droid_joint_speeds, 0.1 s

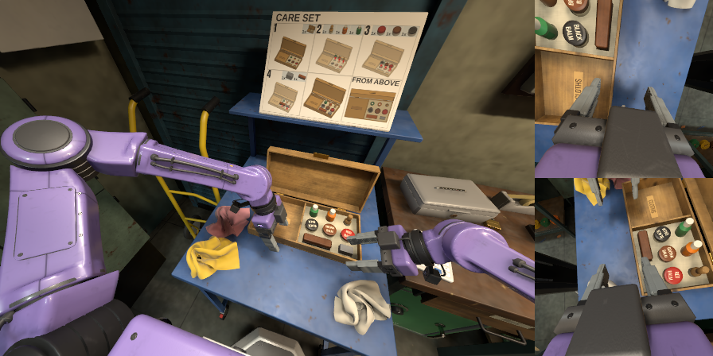R joints 116 80 62 133 -41 -59 -32, 384 -137 952, 4 70 -71, 100 -6 0, 60. L joints 129 39 51 123 -43 -57 -18, 401 63 917, -4 -34 -94, -100 9 1, 80. Torso joints 691. Base. Camera 133 23 1411, 69 20 -69, 27 -96 0

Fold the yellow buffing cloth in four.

[-0.02, -0.05, 0.00, -0.08, 0.05, 0.00, -0.05, 0.36, -0.05, -0.03, 0.01, -0.08, 0.03, -0.02, -0.04, 0.15, 0.000, -0.248, 0.002, -0.16]
